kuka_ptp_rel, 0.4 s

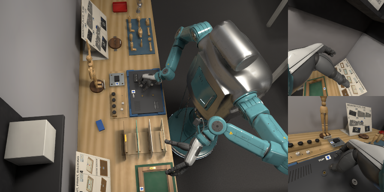R joints -7 41 -40 116 -29 -73 137, 372 -276 71, 54 23 -81, 42 -91 2, 15, tips 15 26 125, 15 68 126, 6 44 69. L joints -16 120 45 125 65 -72 156, 510 310 608, 79 -37 -49, -37 -92 11, 96, tips 15 12 123, 21 -106 124, 4 -106 125. Torso joints 392. Base. Camera 705 472 1591, -19 -40 -90, -92 38 3

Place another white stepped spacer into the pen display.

R: PTP_REL {A1 14.39, A2 -2.50, A3 -2.04, A4 -13.10, A5 11.46, A6 11.41, A7 -10.68}
R: GRIP(15.6)
R: SET_middle({middle_x 0.4, middle_y -0.1, middle_z 2.2})
L: PTP_REL {A1 -0.05, A2 -0.02, A3 -0.03, A4 0.01, A5 -0.07, A6 0.03, A7 0.04}
